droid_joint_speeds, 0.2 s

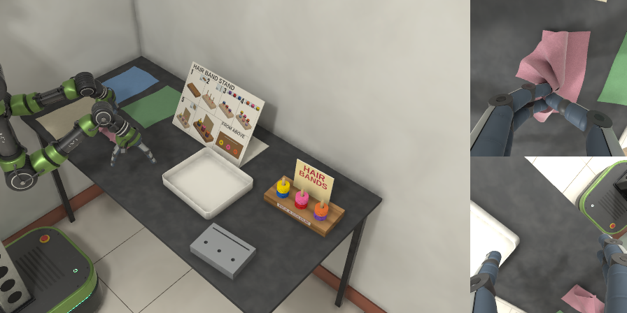R joints 21 -7 127 -15 -83 -160, 420 -382 943, 0 0 -100, -71 71 0, 126, tips 0 -75 146, 12 75 147, -12 74 147. L joints -35 16 90 -23 -72 -144, 547 -50 878, 0 0 -100, 100 1 0, 0, tips 0 5 140, 12 -5 143, -12 -7 143. Torso joints 658. Base. Camera -278 -1570 2214, 53 50 -69, 69 -73 0

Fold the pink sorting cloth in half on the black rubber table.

[0.00, 0.00, 0.00, 0.00, 0.00, 0.00, 0.00, 0.000, 0.000, 0.000, 0.000, 0.000, 0.000, 0.000, 0.000, 0.000, 0.00, 0.00, 0.00, 0.00, 0.00, 0.00, 1.00, 0.000, 0.000, 0.000, 0.000, 0.000, 0.000, 0.000, 0.000, 0.000, 0.000, 0.000, 0.000, 0.00]
